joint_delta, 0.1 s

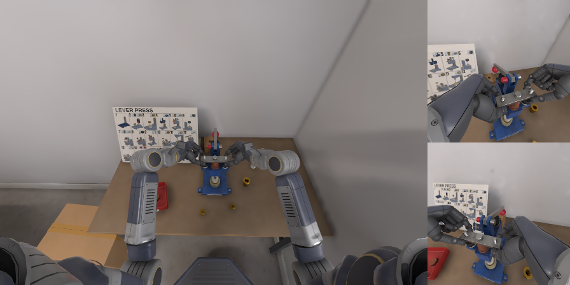R joints 37 14 -46 108 33 -69 29, 487 -52 221, 1 64 -77, 100 -2 0, 9, tips 16 30 124, 17 64 125, 6 43 68, -10 40 61, -21 40 55. L joints -24 12 22 106 28 -76 17, 488 43 223, -1 -64 -76, -100 1 0, 10, tips 15 -29 124, 15 -63 126, 6 -44 69, -10 -40 61, -21 -40 55. Torso joints 653. Base. Head 0 49. Camera 111 0 752, 66 0 -75, 0 -100 0

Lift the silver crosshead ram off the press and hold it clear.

R499503501502502497502491t502529488i503472488m500500498r500500498l500500499 L501502500502500496501490t503469488i506530486m500500498r500500498l500501499 B500500500
